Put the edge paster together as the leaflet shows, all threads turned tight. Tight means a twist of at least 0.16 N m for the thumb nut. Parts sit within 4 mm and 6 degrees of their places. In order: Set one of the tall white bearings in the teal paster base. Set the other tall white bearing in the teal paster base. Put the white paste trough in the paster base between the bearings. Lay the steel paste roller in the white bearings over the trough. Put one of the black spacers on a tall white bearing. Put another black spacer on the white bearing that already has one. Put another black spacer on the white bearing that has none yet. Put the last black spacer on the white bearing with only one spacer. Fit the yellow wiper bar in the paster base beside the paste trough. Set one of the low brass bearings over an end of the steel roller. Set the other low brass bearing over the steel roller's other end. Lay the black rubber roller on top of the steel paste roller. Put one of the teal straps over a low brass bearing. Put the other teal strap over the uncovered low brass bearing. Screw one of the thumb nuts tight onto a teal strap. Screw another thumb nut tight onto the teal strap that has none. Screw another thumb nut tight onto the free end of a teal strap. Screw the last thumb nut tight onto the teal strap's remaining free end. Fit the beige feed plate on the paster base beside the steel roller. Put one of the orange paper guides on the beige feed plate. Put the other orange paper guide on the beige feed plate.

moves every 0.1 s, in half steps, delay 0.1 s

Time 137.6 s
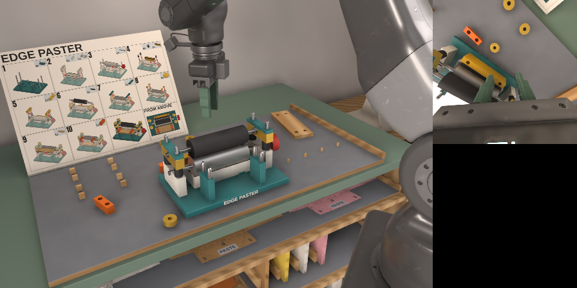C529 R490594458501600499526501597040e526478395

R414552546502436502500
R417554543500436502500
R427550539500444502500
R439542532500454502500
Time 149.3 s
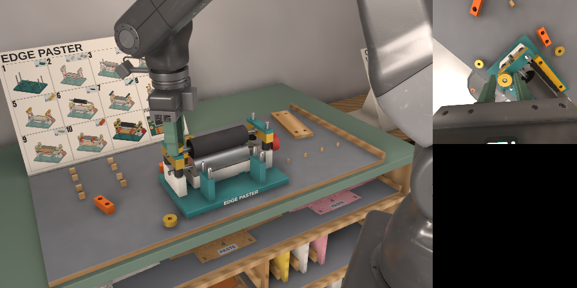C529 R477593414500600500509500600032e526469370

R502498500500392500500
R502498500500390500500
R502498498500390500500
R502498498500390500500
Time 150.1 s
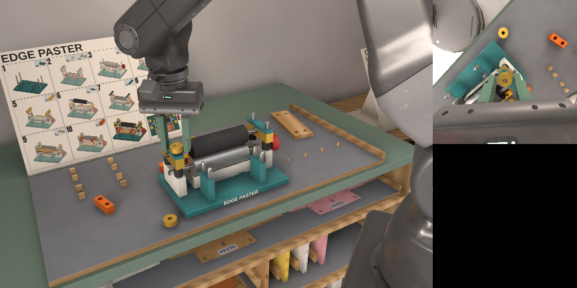C529 R477593414500600500400500510032e526469370

hold
hold
hold
R502498498500508500500
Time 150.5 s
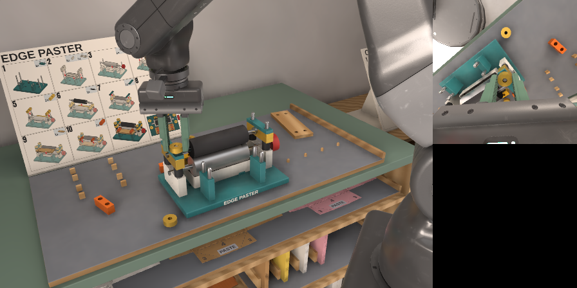C529 R477593414500600500400500505026e526469370

R502498498500548500500
R502498498500592500500
R502500498500614500500
R502500498498616500500
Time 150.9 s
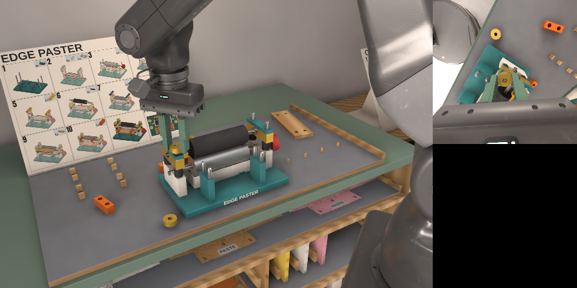C529 R477593414500600500408500539026e526469370

R502500498498616500500
R502500500500618500500
R502500500500618500500
R502500500500618500500
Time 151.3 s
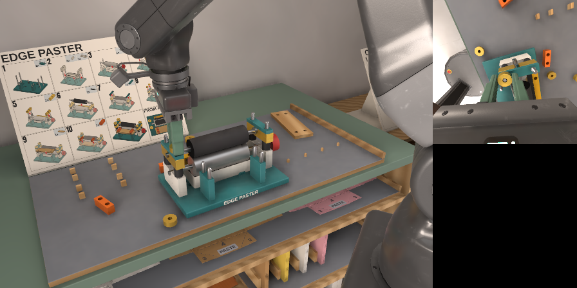C529 R477593414500600500481500598026e526469370

R502500500500616500500
R502500500500616500500
R502500500500618500500
R502498500500618500500
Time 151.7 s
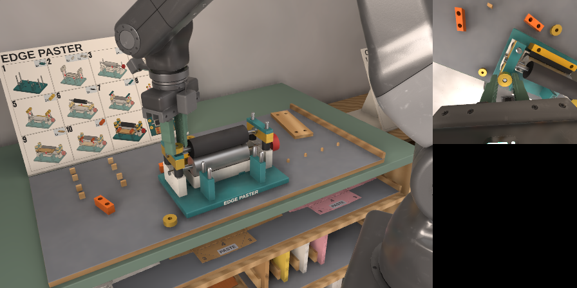C529 R477593414500600500554500584026e526469370

R502498500500616500500
R502498500500616500500
R502498500500618502500
R502498500500618502500
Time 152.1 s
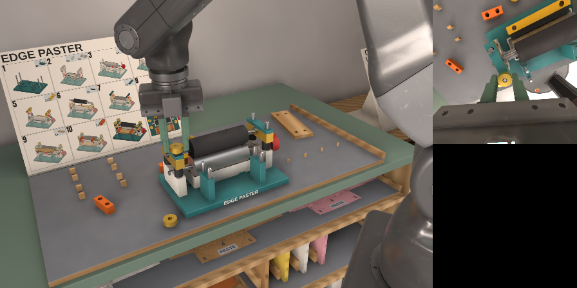C529 R477593414500600500600500503026e526469370

R502500500500618500500
R502500500500616500500
R502500500500616500500
R502500500500618500500
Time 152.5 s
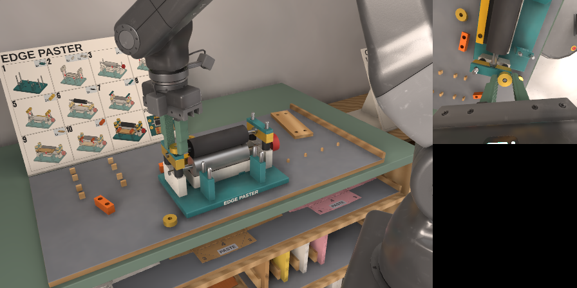C529 R477593414500600500567500425026e526469370

R502500500500618500500
R502500500500610500500
R502500500500568500500
R502498500500524500500
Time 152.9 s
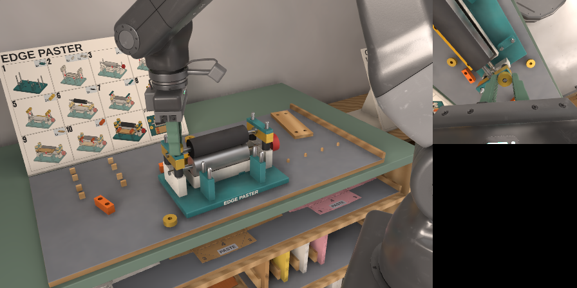C529 R477593414500600500492500400026e526469371

R502498500500504500500
hold
R502498500500500500510
R502498500500500500506
hold
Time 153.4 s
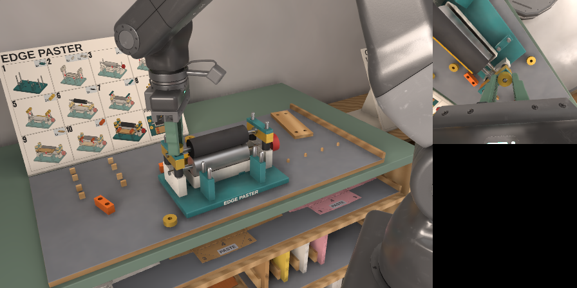C529 R477593414500600500487500401026e526469371

hold
R502500498500492500500
R502500498500452500500
R502500500500410500500
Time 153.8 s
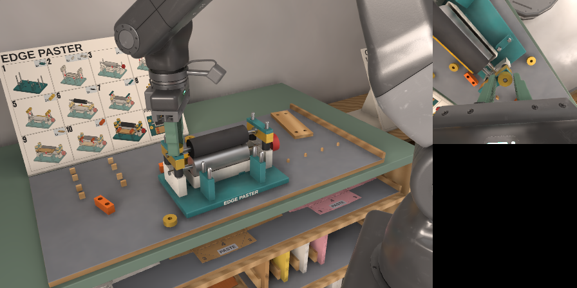C529 R477593414500600500490500401032e526469371

R502498500500388500500
R502498500500384502500
R502498498500384502500
R503498497500384500500
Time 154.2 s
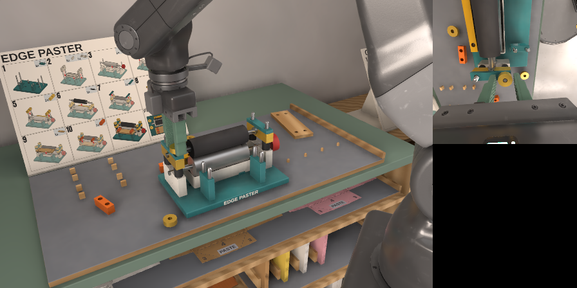C529 R476593414500600500560500420032e526469371

R502498500500384500500
R502498500500384500500
R502500500500384500500
R502500498500384500500
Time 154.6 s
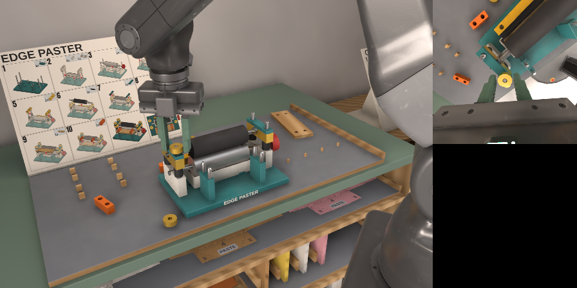C529 R477593414500600500599500483032e526469371

R502498500500386500500
R502498500500384500500
R502498500500384500500
R502500498500384500500
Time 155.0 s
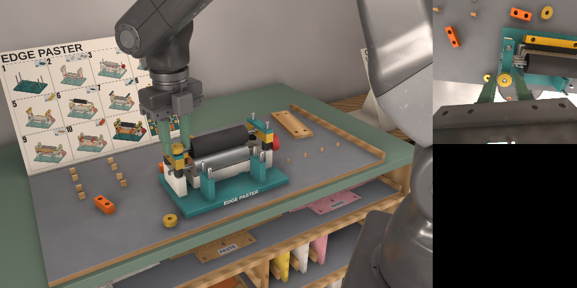C529 R477593414500600500570500572032e526469371

R502498498500384500500
R502498500500384500500
R502498500500384502500
R502500500500384502500
